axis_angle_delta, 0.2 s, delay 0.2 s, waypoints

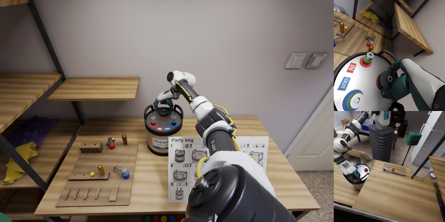R 444 -652 217, 0 0 -100, 97 26 0, 53, tips 16 15 124, 23 83 125, 6 83 125, -10 40 63, -21 39 57. Base. Head -56 38. Camera 41 -79 772, 44 -65 -62, -83 -56 0

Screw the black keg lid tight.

position: 0.0 0.1 -0.1; rotation: 0.01 0.05 -1.00 7.1; gripper: 3.7; thumb: 0.0 0.8 -0.1; index: 0.0 -0.7 0.0; middle: 0.0 -0.5 0.0; ring: 0.0 0.0 -0.2; little: 0.1 0.1 -0.1
base: 0.0 -0.1 0.0
